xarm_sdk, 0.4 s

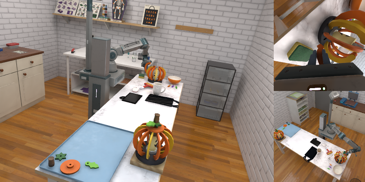R 510 -285 85, -60 -34 -72, -31 -74 60, 19. Base. Camera -1693 -703 738, 90 21 -38, 27 -96 11
arm.set_servo_cartesian([510.3, -285.1, 84.7, 140.3, 19.8, -38.2])
arm.set_gripper_position(144)
base.move(0.0, 0.0, 0.0)

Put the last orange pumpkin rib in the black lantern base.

arm.set_servo_cartesian([493.7, -326.9, 80.6, 140.4, 19.9, -38.0])
arm.set_gripper_position(0)
base.move(-0.1, 0.0, 0.0)
